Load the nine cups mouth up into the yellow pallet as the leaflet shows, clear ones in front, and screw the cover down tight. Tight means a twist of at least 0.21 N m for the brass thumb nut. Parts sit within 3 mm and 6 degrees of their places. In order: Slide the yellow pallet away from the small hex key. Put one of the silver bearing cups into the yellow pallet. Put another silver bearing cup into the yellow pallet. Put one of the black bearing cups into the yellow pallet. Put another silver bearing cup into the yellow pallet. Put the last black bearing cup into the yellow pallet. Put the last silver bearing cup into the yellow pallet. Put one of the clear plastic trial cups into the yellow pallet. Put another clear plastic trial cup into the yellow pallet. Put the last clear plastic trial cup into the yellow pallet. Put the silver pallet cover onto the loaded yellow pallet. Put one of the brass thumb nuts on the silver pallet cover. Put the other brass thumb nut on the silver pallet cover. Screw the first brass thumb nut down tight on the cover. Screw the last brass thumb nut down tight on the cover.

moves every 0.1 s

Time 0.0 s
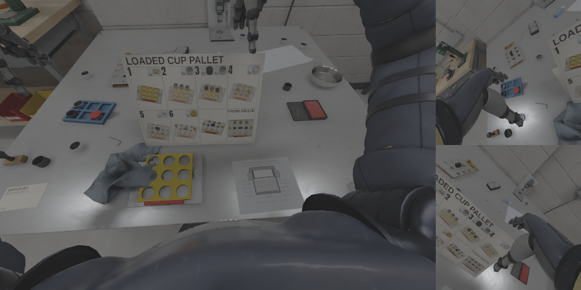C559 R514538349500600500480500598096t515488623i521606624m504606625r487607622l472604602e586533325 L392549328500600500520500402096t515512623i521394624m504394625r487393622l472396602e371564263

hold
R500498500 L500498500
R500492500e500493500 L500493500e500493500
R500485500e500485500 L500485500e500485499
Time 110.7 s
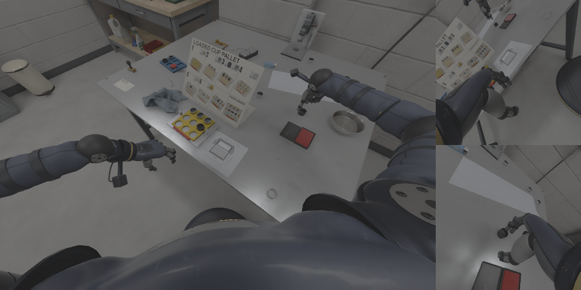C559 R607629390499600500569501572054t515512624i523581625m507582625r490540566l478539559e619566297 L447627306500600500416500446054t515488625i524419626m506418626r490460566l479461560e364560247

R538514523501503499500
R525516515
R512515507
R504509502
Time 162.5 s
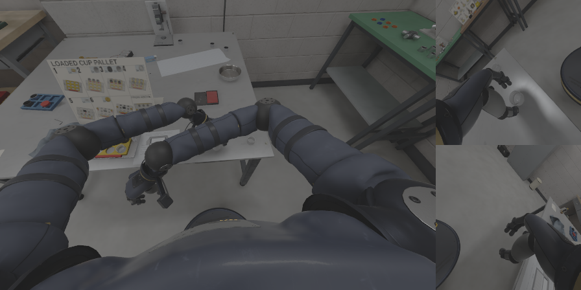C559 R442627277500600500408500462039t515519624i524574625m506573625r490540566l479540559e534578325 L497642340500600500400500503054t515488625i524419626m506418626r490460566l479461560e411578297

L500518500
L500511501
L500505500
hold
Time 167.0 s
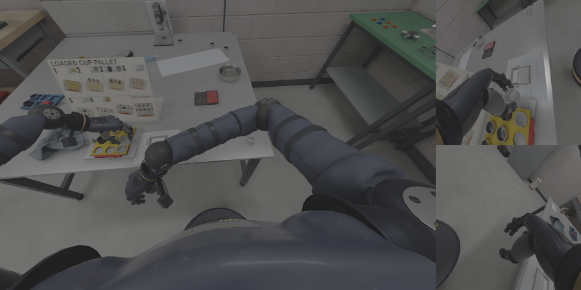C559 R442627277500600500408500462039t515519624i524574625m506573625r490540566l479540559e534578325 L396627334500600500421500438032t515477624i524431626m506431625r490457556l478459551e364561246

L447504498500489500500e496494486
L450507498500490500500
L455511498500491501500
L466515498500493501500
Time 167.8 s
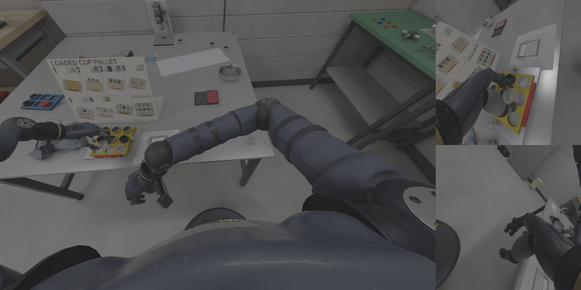C559 R442627277500600500408500462039t515519624i524574625m506573625r490540566l479540559e534578325 L372635332500600500432500426032t515477624i524431626m506431625r490457556l478459551e364562243

hold
Lt502489498i498506498
L500503500500500501500
L500509501501500501500
L501514500502500502500
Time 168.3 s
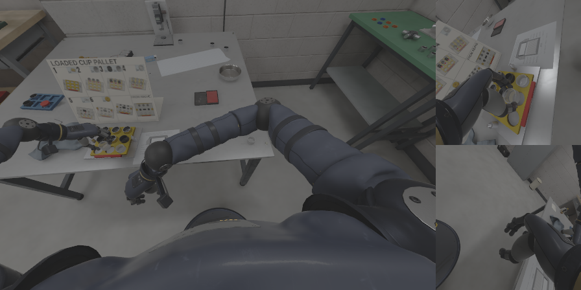C559 R442627277500600500408500462039t515519624i524574625m506573625r490540566l479540559e534578325 L372636333499600501432500426032t516478624i523431625m506431625r490457556l478459551e364563243

L501513500503500504500
L501510499504500504500
L501508499
L501505499501500501500
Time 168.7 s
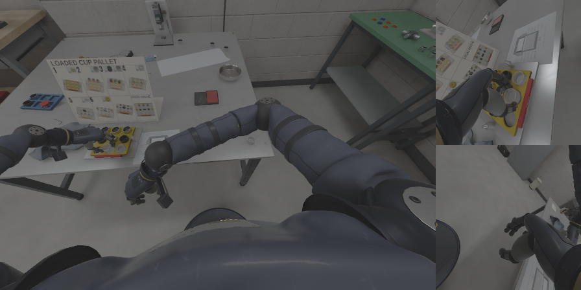C559 R442627277500600500408500462039t515519624i524574625m506573625r490540566l479540559e534578325 L372641333495600505432500426032t516478624i523431625m506431625r490457556l478459551e364564242

L503502498
L503501497
L501502499498500498500
L499504501497500496500t500488498i500506499m500505499
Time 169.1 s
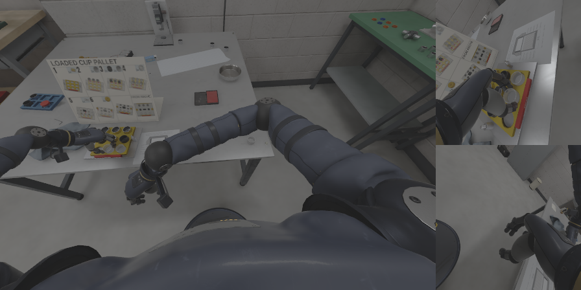C559 R442627277500600500408500462039t515519624i524574625m506573625r490540566l479540559e534578325 L373642332495600504432500426032t516478624i523431625m506431625r490457556l478459551e364564242

L498505502496500496500
L499504502496500496500
L499501502497500497500
L499500501498500498500t500494499i499503499m500503499
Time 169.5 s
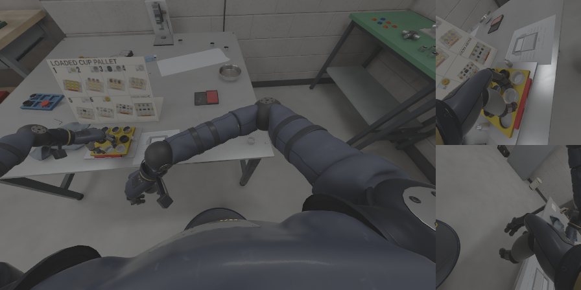C559 R442627277500600500408500462039t515519624i524574625m506573625r490540566l479540559e534578325 L373644332501600499432500426032t515478625i524431625m506431625r490457556l478459551e365566245

L499501501t500499500i499500500m500499500
Lt500501500i500498500m500498500
Lt500503500i500497500m500497500
Lt500504500i500496500m500496500
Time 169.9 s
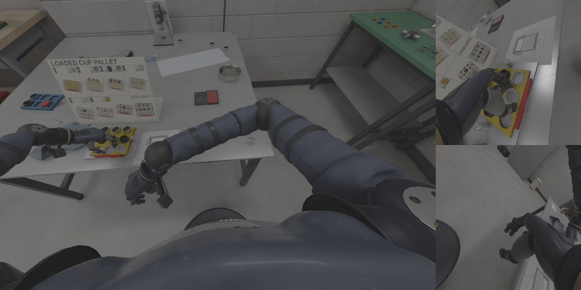C559 R442627277500600500408500462039t515519624i524574625m506573625r490540566l479540559e534578325 L372644333502600498432500426035t515479625i524430625m506430625r490457556l478459551e365567246

Lt500505500i500495500m500493500r500501502l500501502
Lt500505500i500496500m500493500r500503503l501503503
Lt500504500i500497500r500502506l501502505
Lm500496501r500501504
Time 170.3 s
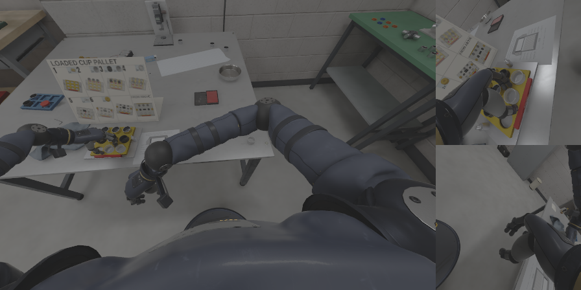C559 R442627277500600500408500462039t515519624i524574625m506573625r490540566l479540559e534578325 L372644333502600498432500426046t515484625i524424625m506423625r490460559l479461554e365567246

hold
Lm500498501r500500502l500500502
Lt500499500r500500502
Lt500498500m500499501r500500502l500500502
Lr500500502
Lr500500502l501500502
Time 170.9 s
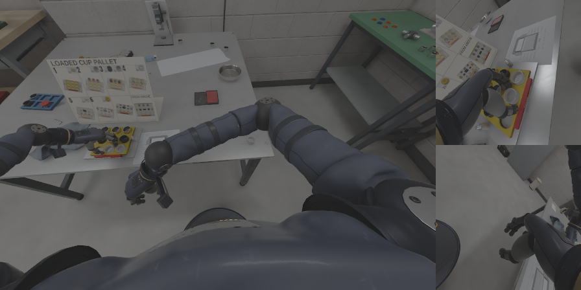C559 R442627277500600500408500462039t515519624i524574625m506573625r490540566l479540559e534578325 L372644333502600498432500426046t515484625i524423625m506422625r490460564l478461558e365567246

R501497503500501500500 L500497500r500500502
R504492509500504500500 L501489500501500502500
R509485518500508500500 L504478500502500502500m500501500
R514477527500513500500 L511467500e495484490
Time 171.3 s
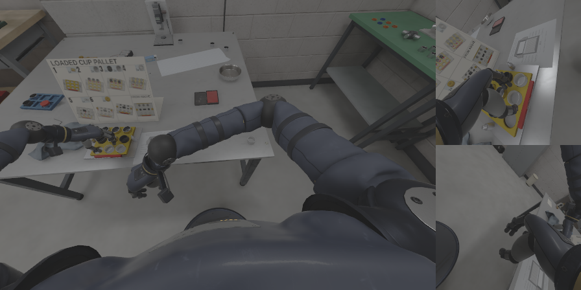C559 R445622283500600500405500470039t515519624i524574625m506573625r490540566l479540559e538576326 L374638333500600500432500426046t515484625i524423625m506422626r490459566l479461560e365564244

R517471534500516500500 L524465502500501500500t500504500i500495500m500497499e496483494
R518467539500518500500 L539474504500502500500
R519466541500519500500 L550485505500503500500
R519466540500520500500 L554492505500503500500i500499500m500499500
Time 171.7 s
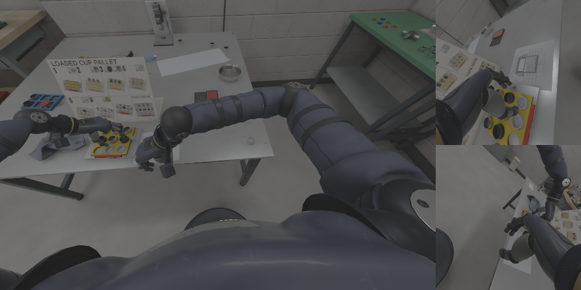C559 R452609299500600500400500497039t515519624i524574625m506573625r490540566l479540559e549569330 L391628335499600500430500429053t515487625i524419625m506419625r490459566l479461560e363560243

R519466539500519500500 L555496504500503500500
R519466540500519500500 L556498504500504500500
R519466540500519499500 L556499505500504499500e506502521
R519466540500519499500 L555500505500503499500e507501523
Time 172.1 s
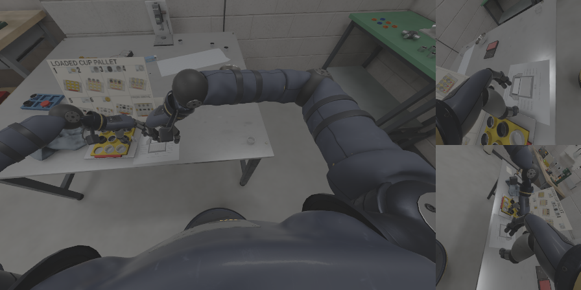C559 R460594317500600500403500525039t515519624i524574625m506573625r490540566l479540559e559561332 L414627337500600500426500432054t515487625i524419625m506419625r490459566l479461560e365561250

R519466540500519500500 L555500505500503500500e509503525
R519466540501520500500 L555500504500503500500e512506528
R519466540501520500500 L555500504500503500500e514505530
R519466540500519500500 L555500504500503500500e517505532
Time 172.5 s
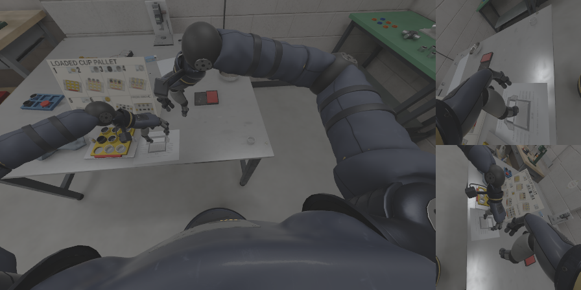C559 R467581332500600501413499549039t515519624i524574625m506573625r490540566l479540559e566552332 L435627339499600500424499435054t515487625i524419625m506419625r490459566l479461560e370563262

R518467539500518500500 L555500505500503500500e520507533
R518469537500518499500 L555500505500503499500e522507533
R515475530500515499500 L555500504500504499500e525507533
R510482521500510500500 L555499505501504500500e528507533
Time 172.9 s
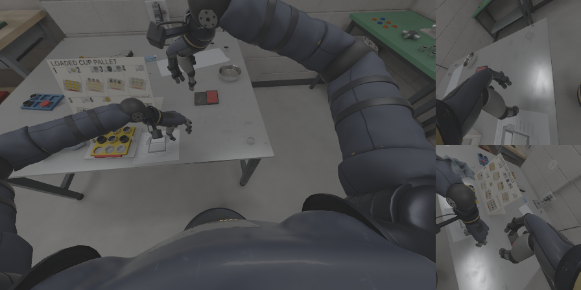C559 R475567348500600500429500571039t515519624i524574625m506573625r490540566l479540559e569544331 L461627341500600499420500440054t515487625i524419625m506419625r490459566l479461560e379565276

R505489511501506500500 L555500504501503500500e531507532
R502496504 L555500504500503500500e534507531
L555500505500503500500e537506530
R500501500 L555500505500503500500e539506528
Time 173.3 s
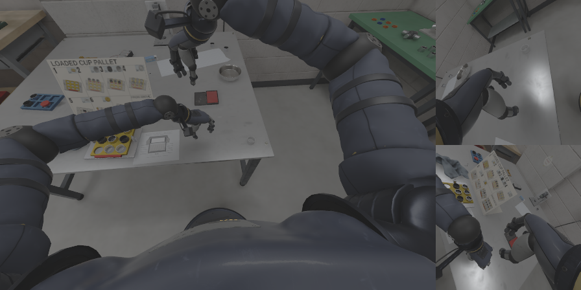C559 R476565350500600501432500573039t515519624i524574625m506573625r490540566l479540559e569542331 L485628344499600500418499443054t515487625i524419625m506419625r490459566l479461560e394568290

L555500505501503500500e542505526
L555500504501503500500
L554500504501503500500
L554500504500503499500
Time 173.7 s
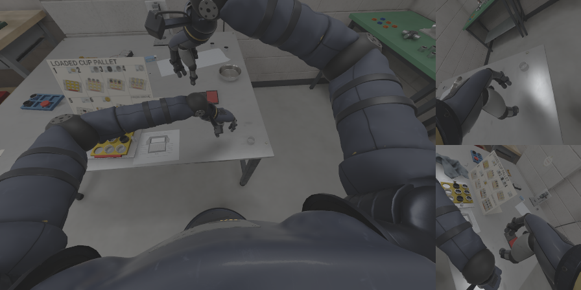C559 R476565350500600501432500573039t515519624i524574625m506573625r490540566l479540559e569542331 L509628346499600500415499447054t515487625i524419625m506419625r490459566l479461560e413571301

L555501505500503499500
L555503505500503500500e551503511
L552507504501503500500e550502508
L547512503501503500500e547504503
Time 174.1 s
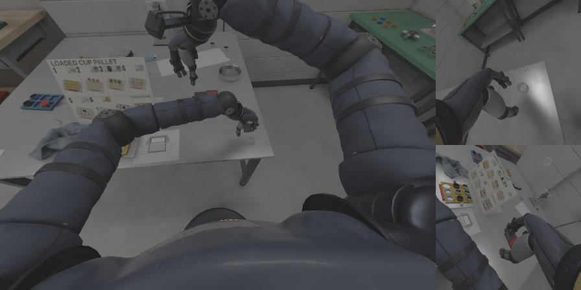C559 R476565350500600501432500573039t515519624i524574625m506573625r490540566l479540559e569542331 L531630348499600499413499451054t515487625i524419625m506419625r490459566l479461560e434572306

L536515503
L520515502501501499500
L507512501
L502506500
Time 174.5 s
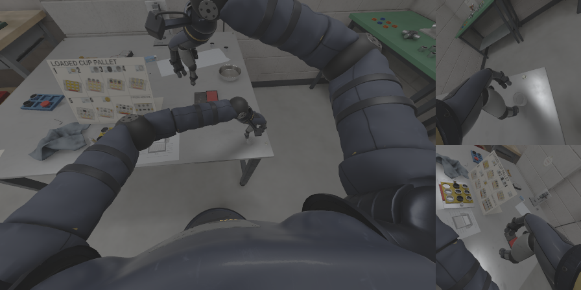C559 R476566350500600501432500573039t515519624i524574625m506573625r490540566l479540559e569543331 L540636349500600500412500452054t515487625i524419625m506419625r490459566l479461560e446575305

L500502500
hold
hold
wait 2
L499499500
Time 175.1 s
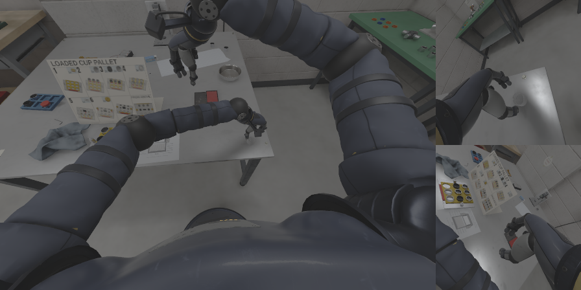C559 R476566350500600501432500573039t515519624i524574625m506573625r490540566l479540559e569543331 L540636349500600500412500452054t515487625i524419625m506419625r490459566l479461560e446576305

hold
hold
hold
L499500498
L498500495
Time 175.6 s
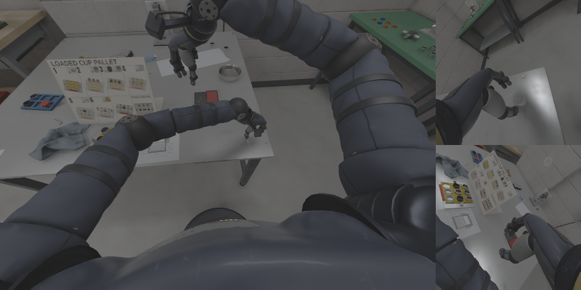C559 R476566350500600501432500573039t515519624i524574625m506573625r490540566l479540559e569543331 L539636349500600500412500452054t515487625i524419625m506419625r490459566l479461560e446576305

L497500493
L498500492e496505499
L498500495e496506498
Le499501500
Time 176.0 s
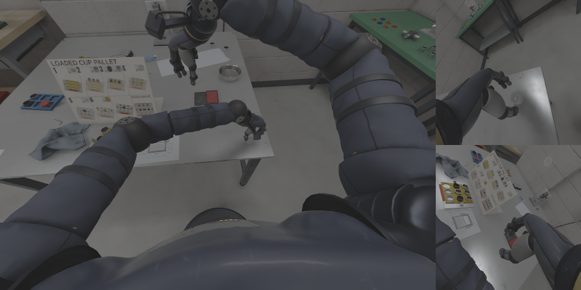C559 R476565350500600501432500573039t515519624i524574625m506573625r490540566l479540559e569542331 L538636346500600500412500452054t515487625i524419625m506419625r490459566l479461560e443577305

hold
hold
hold
hold
L500506499
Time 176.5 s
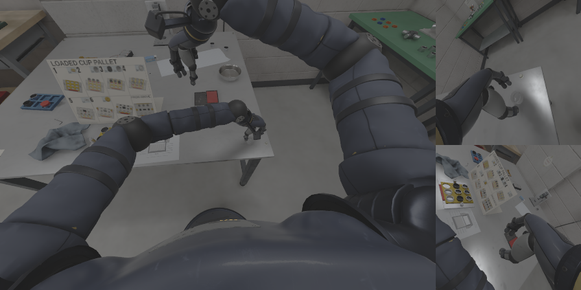C559 R476565350500600501432500573039t515519624i524574625m506573625r490540566l479540559e569542331 L538636346500600500412500452054t515487625i524419625m506419625r490459566l479461560e443577305

L501512498
L501518498
L500520499
L499519499
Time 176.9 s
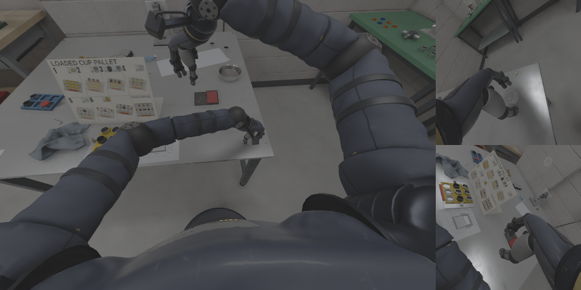C559 R476565350500600501432500573039t515519624i524574625m506573625r490540566l479540559e569542331 L538643345500600500412500452054t515487625i524419625m506419625r490459566l479461560e445580303

L499515499e503514494
L500508500
hold
hold
Lt500496500i500504500m500504500
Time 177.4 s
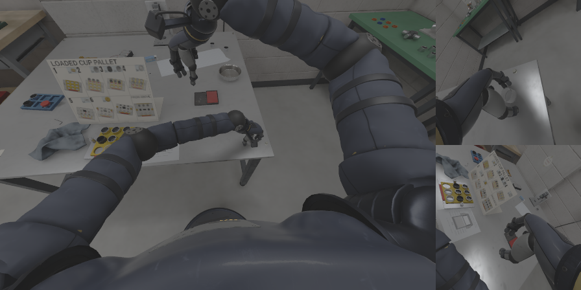C559 R476565350500600501432500573039t515519624i524574625m506573625r490540566l479540559e569542331 L538647345500600500412500452054t515487625i524419625m506419625r490459566l479461560e445584302

Lt500495500i500505500m500505500
Lt500495500i500505500m500505500
Lt500496500i500505500m500505500
Lt500496500i500505500m500505500
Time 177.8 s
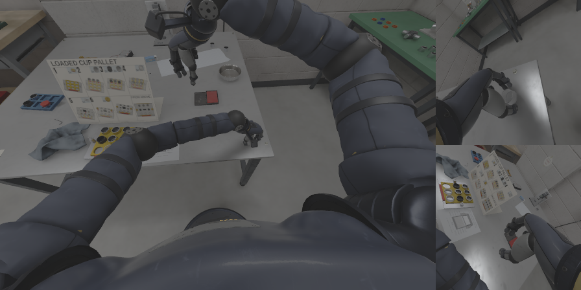C559 R476565350500600501432500573039t515519624i524574625m506573625r490540566l479540559e569543331 L538647345500600500412500452043t515482625i524425625m506424625r490459566l479461560e445584302

Lt500496500i500505500m500505500
Lt500496500i500505500m500505500
Lt500495500i500505500m500505500
Lt500499500i500505500m500502500
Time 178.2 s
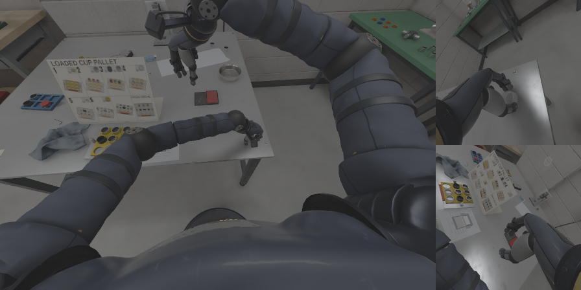C559 R476565350500600501432500573039t515519624i524574625m506573625r490540566l479540559e569543331 L538647345500600500412500452033t515478625i524431625m506430625r490459566l479461560e445584302

Li500505500m500499500
Li500505500
Li500505500
Li500505500
